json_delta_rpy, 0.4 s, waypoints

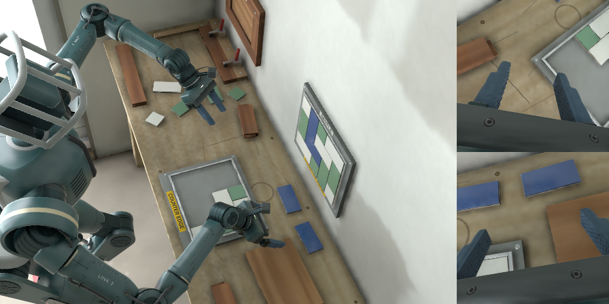R 640 -116 67, 70 17 -70, 24 -97 0, 110. L 517 248 155, 52 -40 -75, -61 -79 0, 54. Base. Camera 381 -977 1562, 9 60 -79, 99 -12 2

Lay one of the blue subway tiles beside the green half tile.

{"right": {"position": {"x": 95.9, "y": -13.4, "z": -15.1}, "rotation": {"roll": 0.4, "pitch": -2.7, "yaw": 0.4}}, "left": {"position": {"x": -0.3, "y": -0.2, "z": 0.1}}}
